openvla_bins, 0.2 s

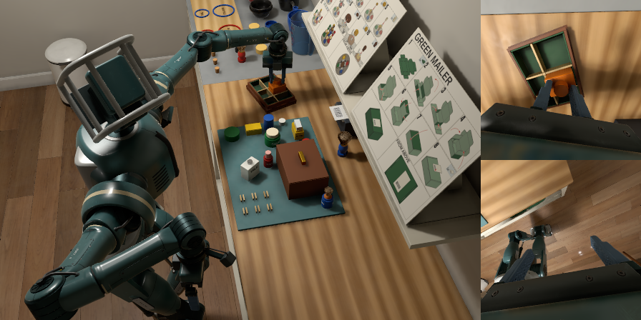R -101 291 1276, 4 69 73, -4 73 -68, 110. L 143 -312 2092, 3 69 73, 100 3 -8, 34. Base. Camera 2242, -4 -69 -73

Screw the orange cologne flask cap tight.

128 128 128 128 128 128 255 128 128 128 127 74 70 79 128 128 128
